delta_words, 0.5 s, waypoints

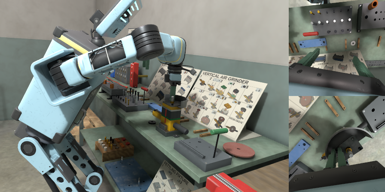R 151 248 998, 1 100 -1, 1 -1 -100, 8. L 18 152 1435, 2 100 1, -18 0 98, 106. Base. Camera 407, 2 24 97, 100 -7 0

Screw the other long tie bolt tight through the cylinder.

R right 0 ccw 2 close 8 L near 1 B500500500
